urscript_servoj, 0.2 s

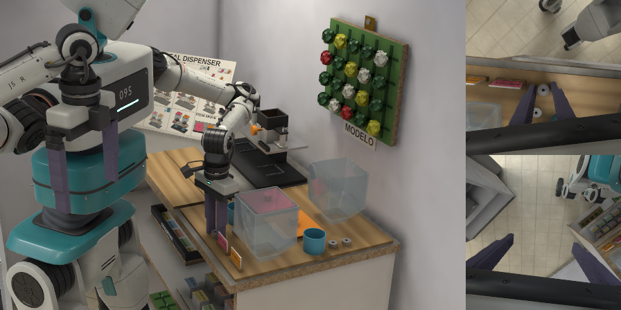R joints 153 74 -114 118 123 -114 47, 301 -345 380, 0 0 -100, 0 100 0, 128. L joints 53 49 -82 131 59 -90 144, 295 170 23, 0 0 -100, -90 44 0, 33. Torso joints 394. Base. Camera 968 -1177 908, -39 83 -40, 90 43 2
servoj([2.6632, 1.2828, -1.9930, 2.0529, 2.1437, -1.9861, 0.8288]) # right
rq_move(0) # right
servoj([0.9294, 0.8611, -1.4295, 2.2904, 1.0263, -1.5716, 2.5102]) # left
rq_move(189) # left
set_torso([0.394])
set_base([0.000, 0.000, 0.0000])

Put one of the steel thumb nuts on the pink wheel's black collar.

servoj([0.9295, 0.8604, -1.4293, 2.2897, 1.0271, -1.5725, 2.5102]) # left
rq_move(255) # left
